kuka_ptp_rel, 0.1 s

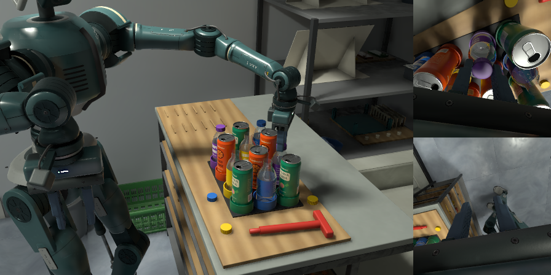R joints 136 86 -124 111 -82 100 -97, 360 -429 332, 0 0 -100, -85 -53 -1, 36. L joints 86 25 -100 53 -86 78 -154, 607 224 170, 0 0 -100, -4 -100 0, 31. Torso joints 467. Base. Camera 744 -871 763, -29 84 -46, 95 32 -2

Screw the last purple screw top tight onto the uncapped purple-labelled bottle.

R: PTP_REL {A1 0.03, A2 0.11, A3 0.02, A4 0.07, A5 -0.04, A6 0.04, A7 -0.01}
L: PTP_REL {A1 0.10, A2 0.24, A3 -0.02, A4 0.57, A5 -0.19, A6 -0.15, A7 -0.22}
L: GRIP(44.8)
